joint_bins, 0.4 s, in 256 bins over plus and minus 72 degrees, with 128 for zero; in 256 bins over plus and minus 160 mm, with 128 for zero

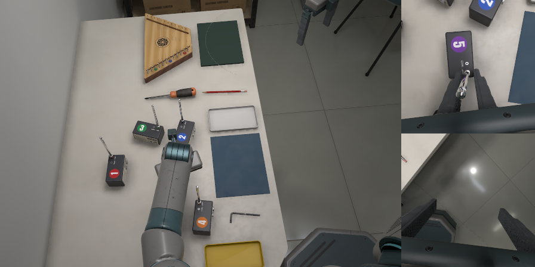R joints 98 38 -83 70 -88 104 -148, 721 -333 213, 0 0 -100, 0 -100 0, 128. L joints 107 54 -117 102 91 -63 -151, 653 340 69, 21 -8 -97, -32 -95 1, 23. Torso joints 623. Camera 228 550 1126, 41 -30 -86, -64 -77 -4

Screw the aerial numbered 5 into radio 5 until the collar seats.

128 128 128 128 128 128 128 255 130 118 125 129 121 116 209 45 129
